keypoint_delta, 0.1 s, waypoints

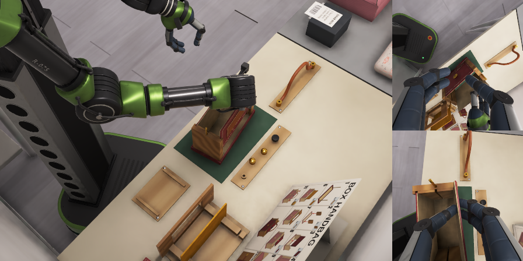R 97 1094 743, 36 87 33, 81 -12 -57, 0, tips 0 -7 145, 12 8 146, -12 7 146. L -62 984 868, 22 98 -3, 97 -21 14, 28, tips 0 23 145, 12 -22 146, -12 -22 146. Base. Camera 2039, -4 86 50, 100 4 0

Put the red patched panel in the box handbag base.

R499540500500500500500500500t500523486i500478488m500478487 L500500500504500501496502500t500499500i500500500m500500500 B500500500
